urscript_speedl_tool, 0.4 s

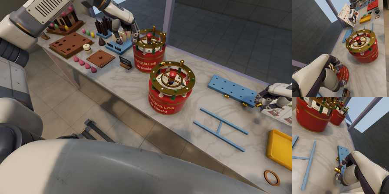R 494 429 243, 1 100 1, -45 0 89, 6, tips 15 32 124, 15 61 125, 7 44 65, -10 41 58, -21 40 52. L -80 278 467, 0 100 0, -98 0 -17, 37, tips 15 -21 124, 24 -73 126, 6 -73 125, -10 -40 66, -21 -39 59. Camera 550, 0 84 55, 100 0 0

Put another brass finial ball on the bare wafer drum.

speedl(in_tool([0.168, 0.131, -0.201, -0.04, -0.53, -0.71]), a=5) # right
rq_move(255) # right
set_thumb([0.000, 0.000, 0.000]) # right
set_index([0.000, 0.000, 0.000]) # right
set_middle([0.000, 0.003, -0.005]) # right
set_ring([-0.002, 0.002, -0.002]) # right
set_little([0.000, 0.001, -0.003]) # right
speedl(in_tool([0.000, 0.000, 0.000, 0.00, 0.00, 0.00]), a=5) # left
rq_move(158) # left
set_thumb([0.000, 0.000, 0.000]) # left
set_index([0.000, 0.000, 0.000]) # left
set_middle([0.000, 0.000, 0.000]) # left
set_ring([0.000, 0.000, 0.000]) # left
set_little([0.000, 0.000, 0.000]) # left
